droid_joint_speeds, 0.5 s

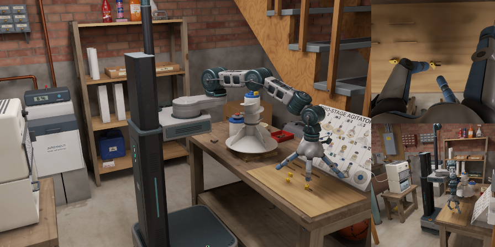R joints 3 69 77 44 0 59 64, 389 -509 67, 0 0 -100, -72 -70 0, 33, tips 0 -26 158, 124 0 138, 0 26 157, -124 0 138. Torso joints 595. Base. Camera -532 -1426 712, 36 88 -31, 92 -39 -5

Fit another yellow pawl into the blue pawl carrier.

[0.06, -0.07, 0.15, -0.02, 0.00, -0.12, 0.01, 0.79, 0.000, 0.000, 0.000, 0.000, 0.000, 0.000, 0.000, 0.000, 0.000, 0.000, 0.000, 0.000, 0.000, 0.000, 0.000, 0.000]
